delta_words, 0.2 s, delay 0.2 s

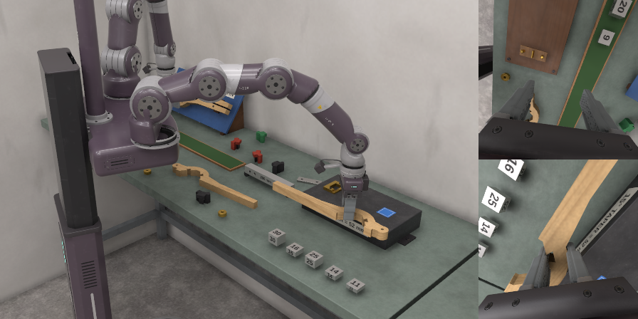R 305 853 1398, -1 100 0, 3 0 100, 29. L -264 774 2008, -1 100 -1, 67 1 74, 76. Base. Camera 961, 0 44 90, 100 0 0

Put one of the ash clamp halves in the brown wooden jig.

R left 1 up 1 away 2 tipaway 0 close 29 L left 1 tipaway 0 B500500500
